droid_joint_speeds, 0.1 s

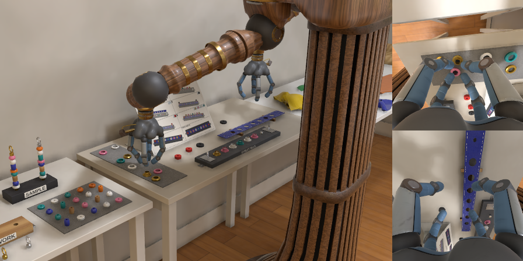R joints 72 103 -129 120 81 -50 -81, 494 -450 139, 0 0 -100, -62 79 0, 96, tips 0 -58 179, 58 0 178, 0 58 178, -58 0 178. L joints 74 75 -117 118 63 -74 -96, 511 361 72, 0 0 -100, 84 54 0, 29, tips 0 25 179, 25 0 179, 0 -25 179, -25 0 179. Torso joints 480. Base. Camera -726 1727 942, 55 -75 -38, -81 -59 1

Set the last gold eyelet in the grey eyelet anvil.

[0.00, 0.00, 0.00, 0.00, 0.00, 0.00, 0.00, 0.51, 0.000, 0.000, 0.000, 0.000, 0.000, 0.000, 0.000, 0.000, 0.000, 0.000, 0.000, 0.000, -0.01, -0.04, -0.05, -0.06, -0.05, 0.04, -0.02, 0.85, 0.000, 0.000, 0.000, 0.000, 0.000, 0.000, 0.000, 0.000, 0.000, 0.000, 0.000, 0.000, 0.001, 0.000, 0.000, 0.00]
